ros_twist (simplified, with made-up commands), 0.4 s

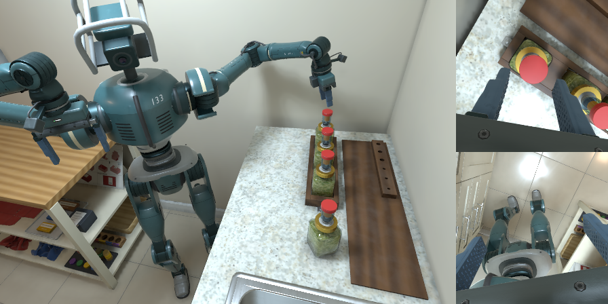R 321 -147 396, 0 0 -100, 0 -100 0, 110. L 136 677 247, 5 24 -97, 98 -20 0, 49. Base. Camera 937 92 761, -77 16 -61, 29 95 -11

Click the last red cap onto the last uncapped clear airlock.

right_twist: {linear: {x: 0.000, y: 0.000, z: 0.000}, angular: {x: 0.00, y: 0.00, z: 0.00}}
right_gripper: {position: 0.110}
left_twist: {linear: {x: -0.070, y: -0.104, z: 0.084}, angular: {x: 0.00, y: 0.00, z: 0.00}}
left_gripper: {position: 0.080}
cmd_vel: {linear: {x: 0.000, y: 0.000}, angular: {z: 0.000}}
